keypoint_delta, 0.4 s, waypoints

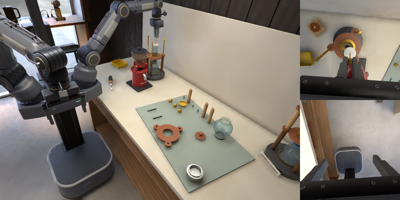R -292 463 511, 0 100 0, -80 0 -60, 110. L 67 431 1412, 5 100 4, 60 0 -80, 11. Base. Camera 781, 2 60 80, 100 -4 0

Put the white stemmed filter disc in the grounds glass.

R500500500501500500501500500 L493500507493500511506500494 B499500500
